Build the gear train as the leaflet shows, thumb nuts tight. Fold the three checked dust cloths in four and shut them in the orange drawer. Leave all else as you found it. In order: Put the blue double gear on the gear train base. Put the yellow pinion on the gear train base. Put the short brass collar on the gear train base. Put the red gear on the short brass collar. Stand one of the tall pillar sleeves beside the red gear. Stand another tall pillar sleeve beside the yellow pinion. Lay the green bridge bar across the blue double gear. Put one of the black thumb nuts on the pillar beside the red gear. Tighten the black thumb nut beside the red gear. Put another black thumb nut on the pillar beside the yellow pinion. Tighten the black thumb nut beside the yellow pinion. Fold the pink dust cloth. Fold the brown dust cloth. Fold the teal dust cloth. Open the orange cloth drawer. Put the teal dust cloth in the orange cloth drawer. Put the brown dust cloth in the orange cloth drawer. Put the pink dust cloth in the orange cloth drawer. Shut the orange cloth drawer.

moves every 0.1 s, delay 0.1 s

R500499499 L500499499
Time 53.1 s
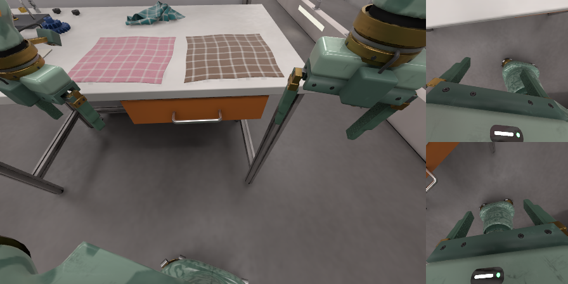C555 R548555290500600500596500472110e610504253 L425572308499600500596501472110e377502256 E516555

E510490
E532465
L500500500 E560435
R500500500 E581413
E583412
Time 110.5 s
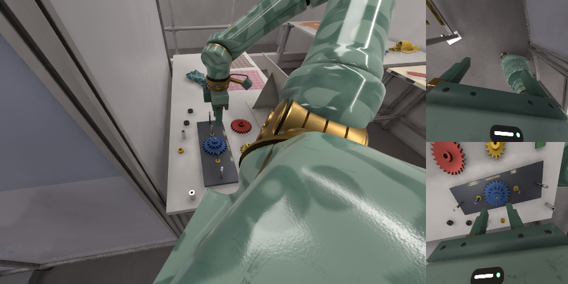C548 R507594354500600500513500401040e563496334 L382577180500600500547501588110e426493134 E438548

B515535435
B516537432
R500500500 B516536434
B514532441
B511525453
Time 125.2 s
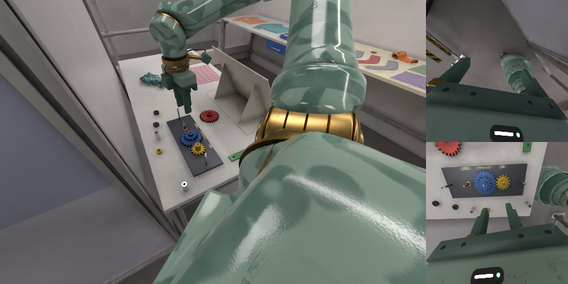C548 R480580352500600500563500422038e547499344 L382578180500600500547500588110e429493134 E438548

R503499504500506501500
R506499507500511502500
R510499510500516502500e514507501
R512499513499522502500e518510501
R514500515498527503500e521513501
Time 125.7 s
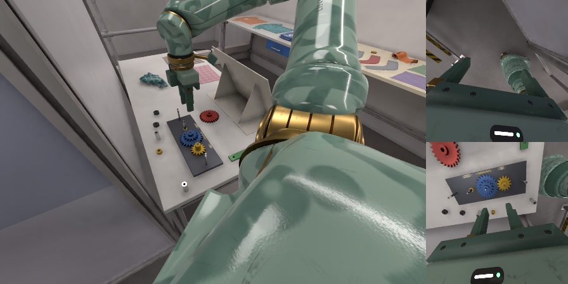C548 R484579356497600499543501410038e553502344 L382578180500600500547500588110e429493134 E438548

R516502516497532503500e523517502
R517505515496536503500e525520502
R517509513494540503500e524525503
R515513511492542503500e522529503
R511516508490544502500e519533504
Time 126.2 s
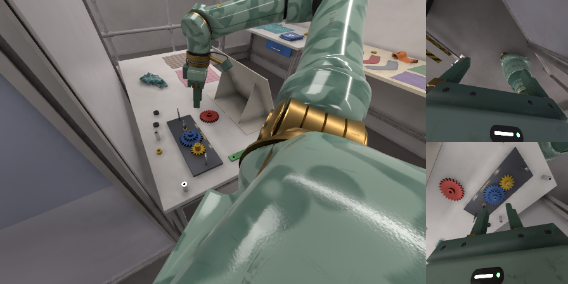C548 R491583364488599493477491403038e565514346 L382578180500600500547500588110e429493134 E438548

R506520504489544500500e514538506
R500522500487544499500e506540508
R493524496486543497500e500541509
R485523492486542495500e494541510
R479522488486540494500e486536512
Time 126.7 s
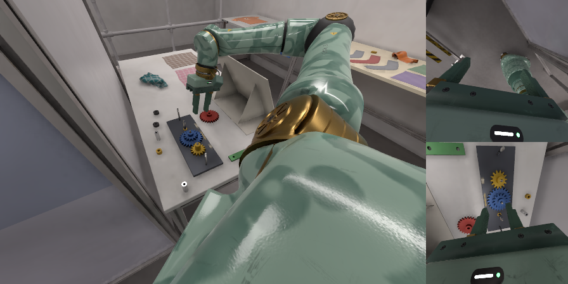C548 R490594363482596481416475452038e568534349 L382577180500600500547500588110e429493134 E438548

R473519486487538492500
R469516484488536490500e473529512
R466511483491534489500e469523511
R465505484494532488500e463512511
R466501485497530487500e461505510
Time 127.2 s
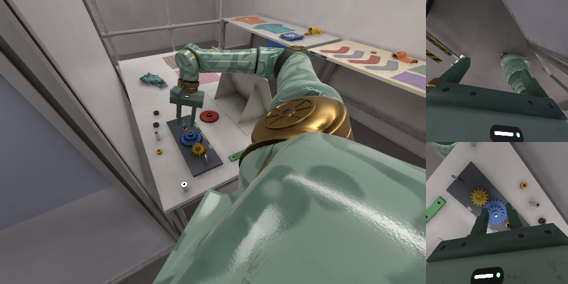C548 R473602355485595474402489517038e553547355 L382578180500600500547500588110e429493134 E438548

R467496488500528488500e461499508
R471494490502527488500e463495506
R474491493504526490500e466491504
R476488496507524491500e469488502
R479487498508522492500e472486501
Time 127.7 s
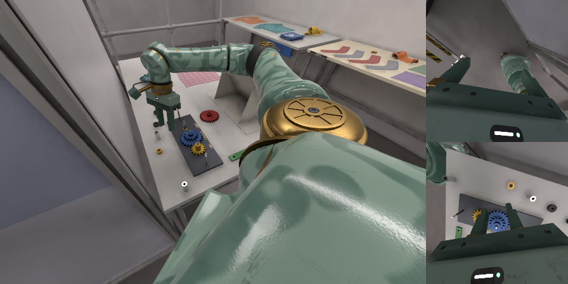C548 R458598351494598483421505561038e534544358 L382578180500600499547501588110e429493134 E438548

R483487500508520494500e477484500
R487487502508517496500e482486499
R490487502507514497500e483485498
R493490502506511498500e486487498
R495493502505508499500
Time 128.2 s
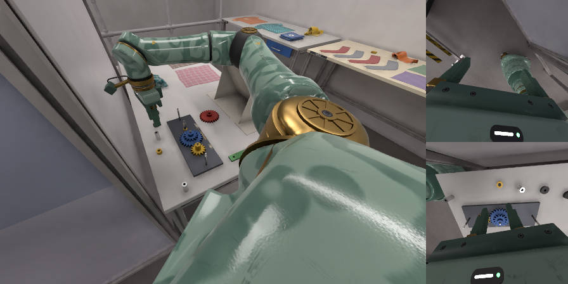C548 R452592351499600497443502582038e524537358 L382578180500600500547500588110e429493134 E438548

R497496501503505499500
hold
hold
hold
R496517498500501500500
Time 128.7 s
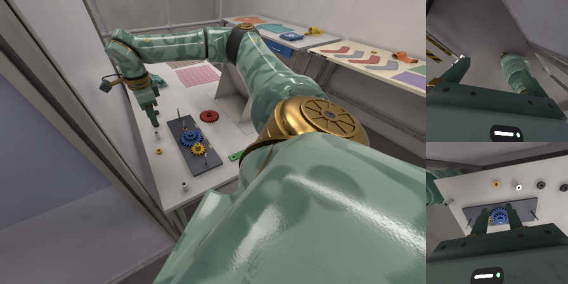C548 R451591352500600500446500584038e523536357 L382578180500600500547500588110e429493134 E438548

R491534496500503501500
R489542495500503501500
R489540495500503501500
R493537496500503500500
R497534498500503500500
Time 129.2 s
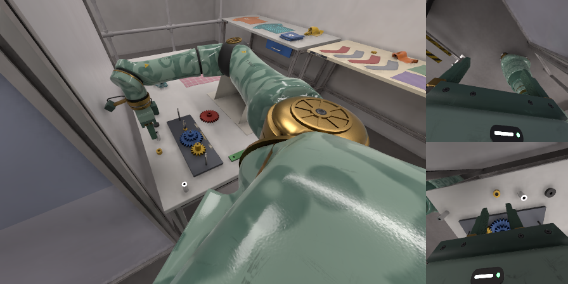C548 R446610350500600500451500587038e517545356 L382578180500600500547500588110e429493134 E438548

R500532499500502501500
R500530499500502501500
R500519500
hold
hold
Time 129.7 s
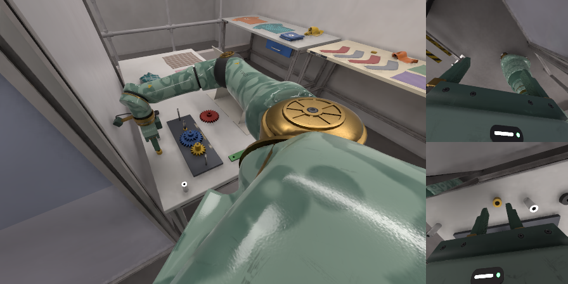C548 R445622349500600500454500589038e516551356 L382578180500600500547500588110e429493134 E438548

hold
R501508500
R501517500
R501521500
R501519501e495506498
R501515500501500500500
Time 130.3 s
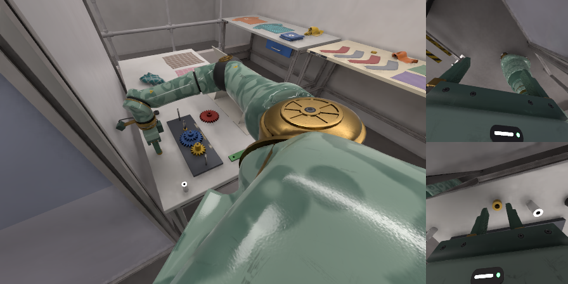C548 R446629350500600500454500589038e515554355 L382578180500600500547500588110e429493134 E438548

R500510500
R501508500500500500500
R501507500
R500504499
hold
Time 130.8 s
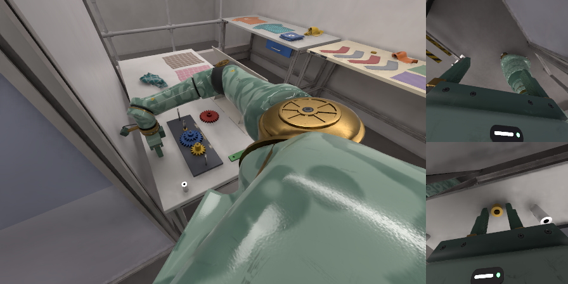C548 R446635350500600500454500589038e514556354 L382578180500600500547500588110e429493134 E438548

R500500500
hold
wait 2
R501499500500500500472
hold
hold
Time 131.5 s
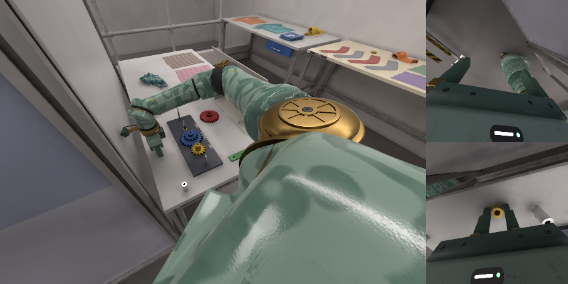C548 R446635350500600500454500589022e514556354 L382578180500600500547500588110e429493134 E438548

R500500500
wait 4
R501486501
R502473503
R502467504
R503468505500499500500
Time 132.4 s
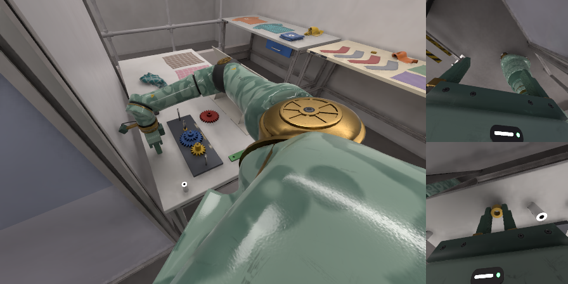C548 R446628351500600500454500589022e516552356 L382578180500600500547500588110e429493134 E438548

R506468509500493500500
R510469514500487499500
R512470517500483499500
R511472517500482499500
R510482515500482500500
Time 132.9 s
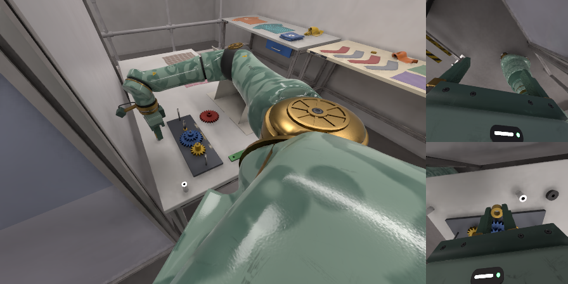C548 R450612357500600500437500578022e523544357 L382578180500600500547500588110e429493134 E438548

R509492513500481500500
R510498512500481500500
R510498511500481500500
R510498511500481500500
R509498512500481499500
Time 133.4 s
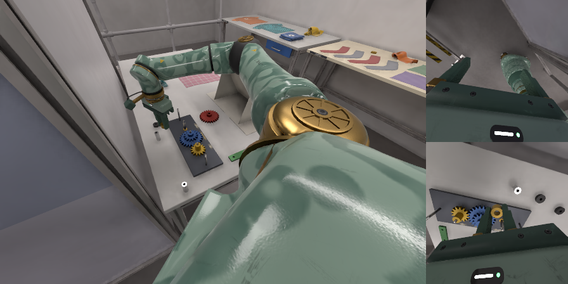C548 R455608364499600500415500552022e528542358 L382578180500600500547500588110e429493134 E438548

R509498512500481499500
R509498512500481500500
R510498511500480500500
R510498511500480500500
R509498512500481500500
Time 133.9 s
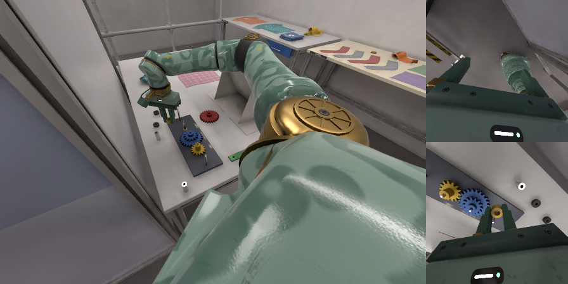C548 R460607370500600500402500518022e531541358 L382578180500600500547500588110e429493134 E438548

R509498512500481500500
R509498512500481500500
R510498511500481500500
R510498511500481500500
R509498511500481500500
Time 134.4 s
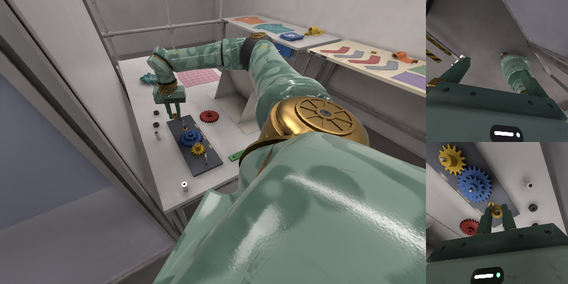C548 R465607376500600500401500484022e535541358 L382578180500600500547500588110e429493134 E438548

R508502511500484500500
R509505510500487500500
R509507510500488500500
R508507509501489500500
R505504505501493500500
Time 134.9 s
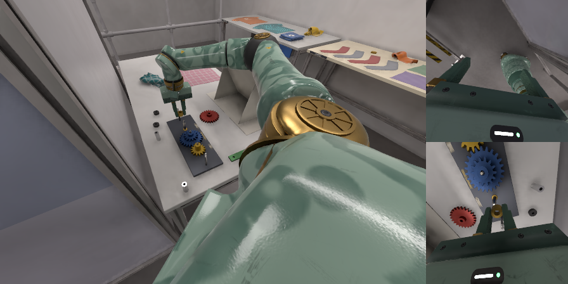C548 R469609382500600499409499458022e537541358 L382578180500600500547500588110e429493134 E438548

R502501502
hold
hold
R500503500
R501507500
R501509500e496499501
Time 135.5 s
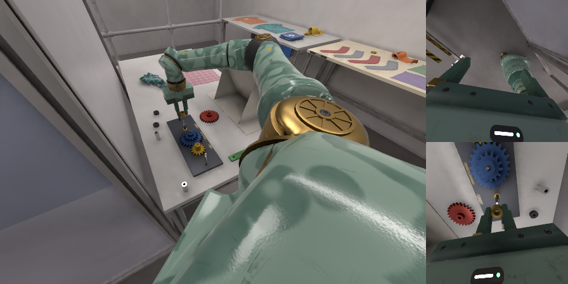C548 R470611383500600500411500454022e537542358 L382578180500600500547500588110e429493134 E438548

R501509500
R501508500
R501508500
R501505500
hold
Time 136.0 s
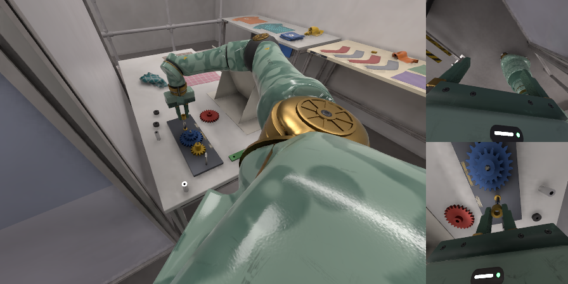C548 R470615383500600500411500454022e536542358 L382577180500600500547500588110e429493134 E438548

hold
hold
R500501500
R500503500
R500504500
R501504500
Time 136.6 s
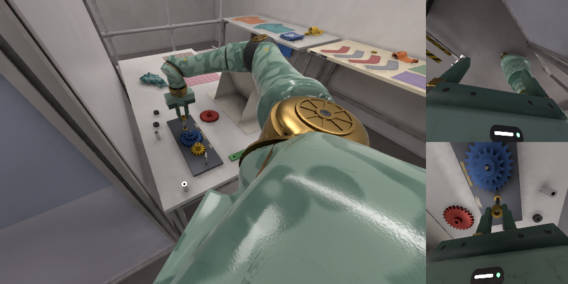C548 R470616383500600500411500454022e536542358 L382577180500600500547500588110e429493134 E438548

R501504499
R501504499
R500503500
hold
hold
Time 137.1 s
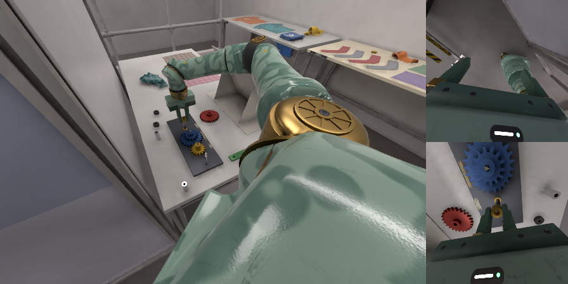C548 R470618383500600500411500454022e535543358 L382577180500600500547500588110e429493134 E438548

hold
R501502500
R501505500
R500507499
R500506499500499500500
R501504500
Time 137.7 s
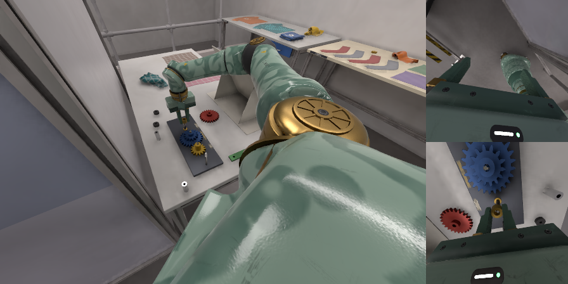C548 R470620383499600500411500454022e535544358 L382577180500600500547500588110e429493134 E438548

hold
hold
hold
R501503500
R501506500
R501508500
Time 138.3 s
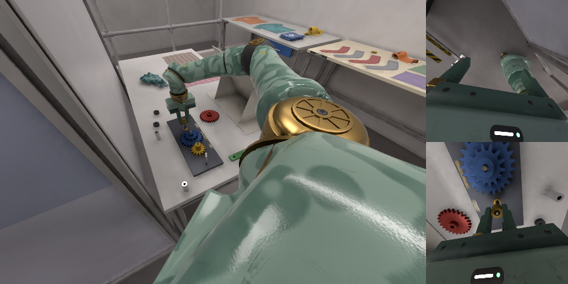C548 R470622383499600500411500454022e535544358 L382577180500600500547500588110e429493134 E438548

R502507500
R502507500
R502508501
R502508501
R502508501
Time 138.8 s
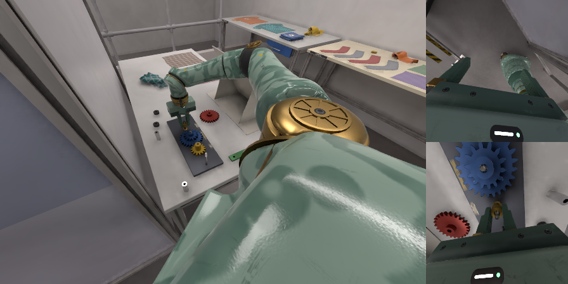C548 R470626383499600500411499454022e534546358 L382577180500600500547500588110e429493134 E438548

R502508500
R502507500
R502504501
hold
hold
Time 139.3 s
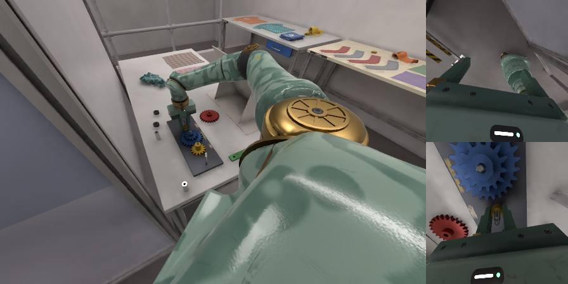C548 R470629383499600500411499454022e533547358 L382577180500600500547500588110e429493134 E438548

R502502500
R502503500
R502503501
R502502501
R502502501
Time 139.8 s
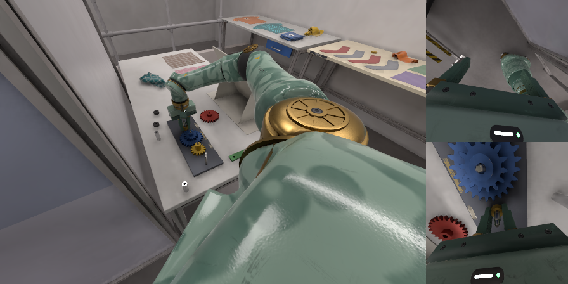C548 R470630383499600500411499454022e533547358 L382577180500600500547500588110e429493134 E438548

hold
hold
R502501500500500499516
R501500500
hold
R499496500
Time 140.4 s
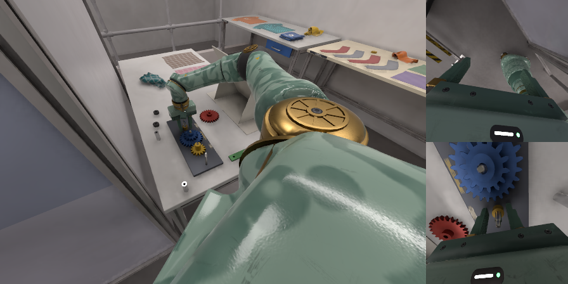C548 R470630383500600500411500454038e532547358 L382577180500600500547500588110e429493134 E438548

R500486500
R500475500
R500469500
R500468500
R500468499
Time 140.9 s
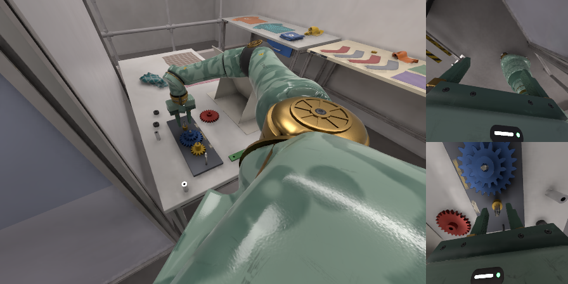C548 R470620383500600500411500454038e535543358 L382577180500600500547500588110e429493134 E438548

R500470500
R500481500
hold
hold
hold
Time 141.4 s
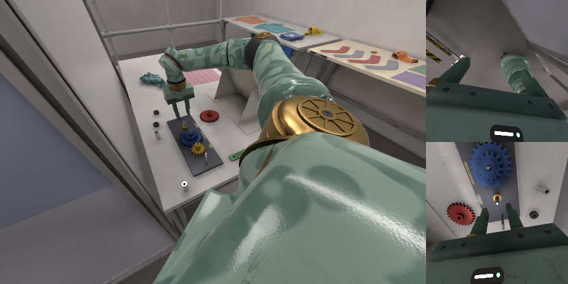C548 R470610383500600500411500453038e537541358 L382577180500600500547500588110e429493134 E438548

R504499503500493500506
R508497507500486500500
R510497509500483500500
R510498509500483500500
R510498509500482500500
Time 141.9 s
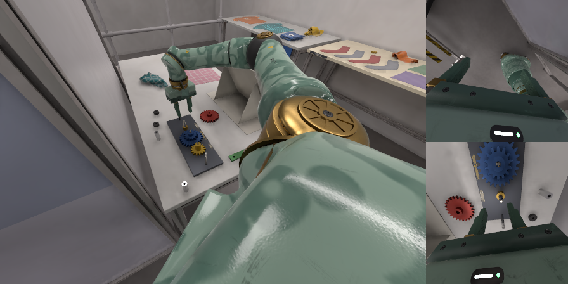C548 R473609386500600500422500437044e539540358 L382577180500600500547500588110e429493134 E438548

R509497509500482500500
R509497509500482499500
R509498509500483499500
R511500511499482500500
R513501512499482500500
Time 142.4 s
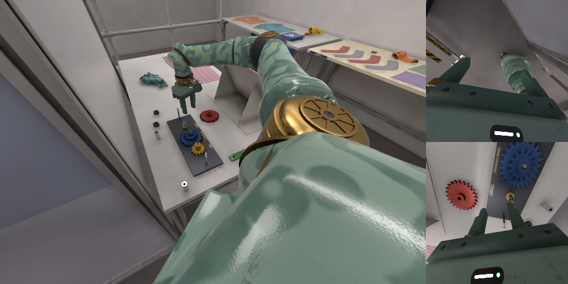C548 R477608391500600500446500416044e541540358 L382577180500600500547500588110e429493134 E438548

R515502512500482500500
R514502512500481500500
R514502512500481500500
R514502512500482500500
R514502512500482500500
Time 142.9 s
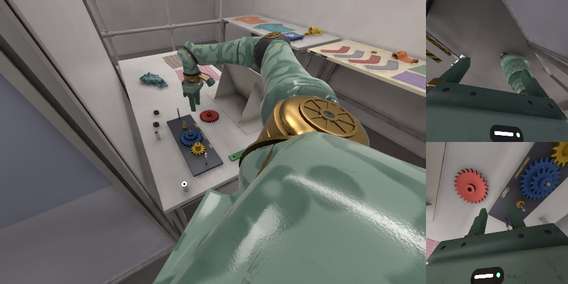C548 R484609397500600500478499403044e544541357 L382577180500600500547500588110e429493134 E438548

R514502513500481500500
R514502513500481499500e500498500
R514502512500481499500e500497500
R514501512500481500500
R514502512500482500500
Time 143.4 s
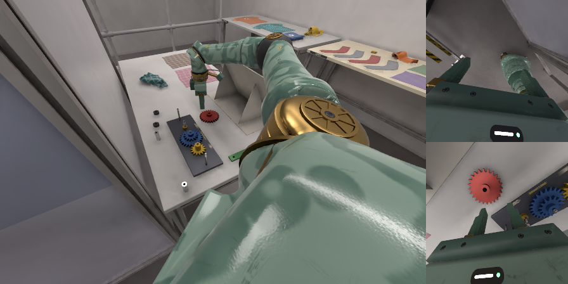C548 R491611404501600500512499401044e545541357 L382578180500600500547500588110e429493134 E438548

R514502512500482500500
R513503512500482500500
R509508508500486500500
R504514503500491500500
R502517501500494500500
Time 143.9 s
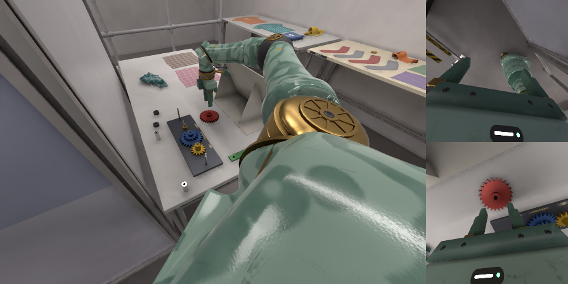C548 R497614409500600500540500408044e544542357 L382578180500600500547500588110e429493134 E438548

R502516501500495500500
R502510501
R501503500501499500500
hold
hold
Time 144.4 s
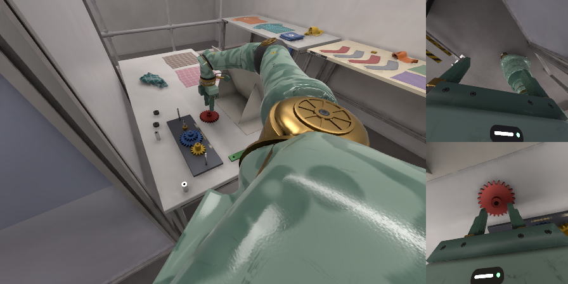C548 R498620410500600500546500411044e543543357 L382578180500600500547500588110e429493134 E438548

R500506500
R499514501
R499518502500499500500
R499517501
R500513500
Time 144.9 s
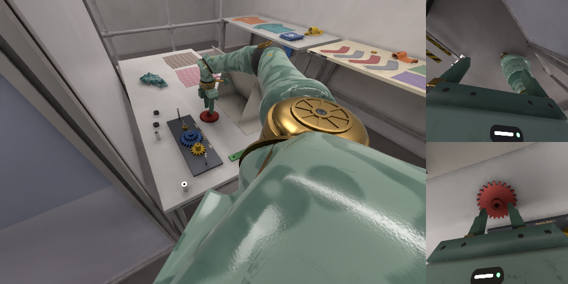C548 R497625410500600500546500411044e540546358 L382578180500600500547500588110e429493134 E438548

R500510500
R500509500
R501508500
R501505500
hold
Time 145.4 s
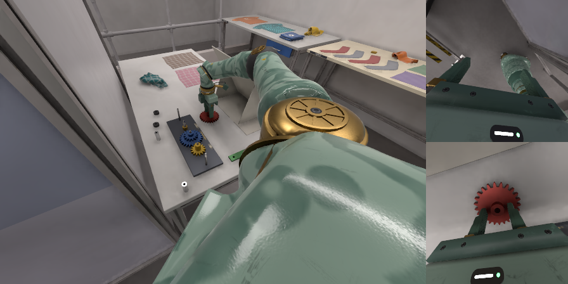C548 R497631410500600500546500411044e538548358 L382578180500600500547500588110e429493134 E438548

hold
hold
R500499500500500500466
hold
hold
hold
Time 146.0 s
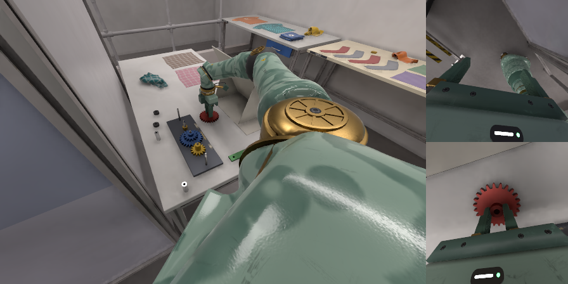C548 R497631410500600500546500411027e538548358 L382578180500600500547500588110e429493134 E438548

hold
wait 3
R500490499
R499480499
R499474498
R499474498
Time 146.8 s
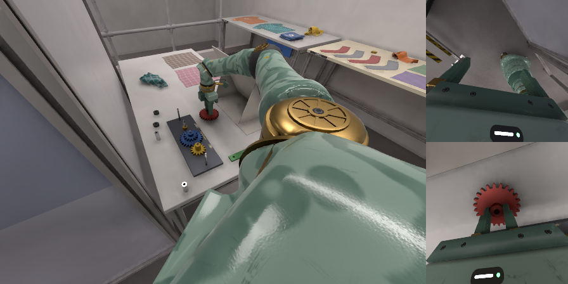C548 R497625410500600500546500411027e541545358 L382578180500600500547500588110e429493134 E438548

R499474498
R498475497
R495475493500501500500
R491475487
R488474484500501500500
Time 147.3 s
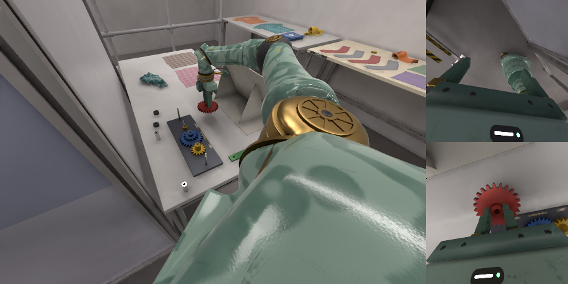C548 R495612407500600500546500411027e545541357 L382578180500600500547500588110e429493134 E438548

R487476483500502500500
R480485479499502500500
R473495474499503500500
R470500472500503500500e489495502
R470500471500503501500
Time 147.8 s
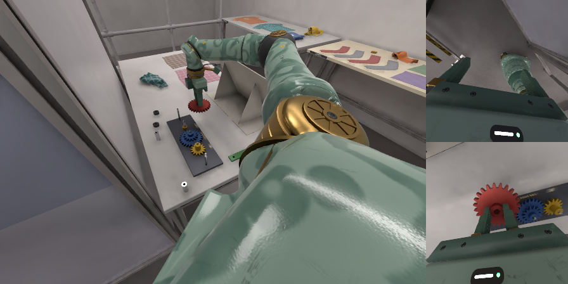C548 R484606395501600500542500409027e544539357 L382578180500600500547500588110e429493134 E438548

R470499471500503501500
R472500472500503501500
R479501480
R488503489499501500500
R492504494
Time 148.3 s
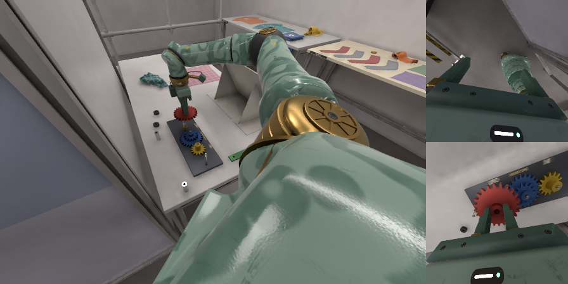C548 R472607384500600500538500407027e538538358 L382578180500600500547500588110e429493134 E438548

R493504495
R496505496
R499507498
R501508500
R501507501
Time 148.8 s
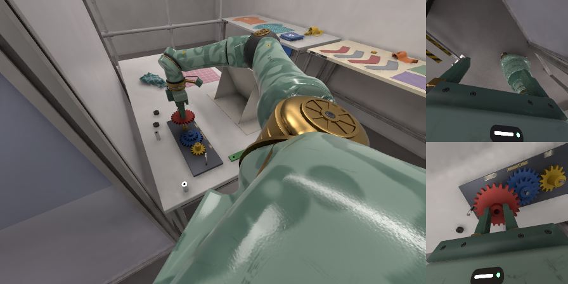C548 R470611382500600500538500407027e536539358 L382578180500600500547500588110e429493134 E438548

R500504500
hold
hold
hold
R501500500501506500500
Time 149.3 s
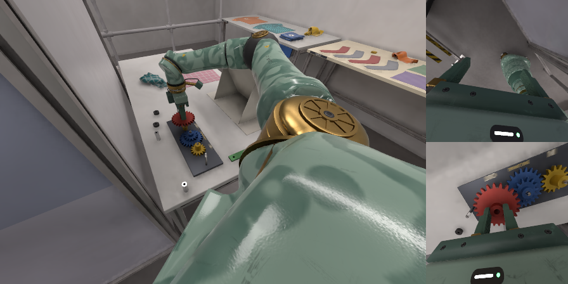C548 R469612382500600500538500407027e536540358 L382578180500600500547500588110e429493134 E438548

R500501499501512500500
R500502499500510500500
R500503499
R501503500
R501503500
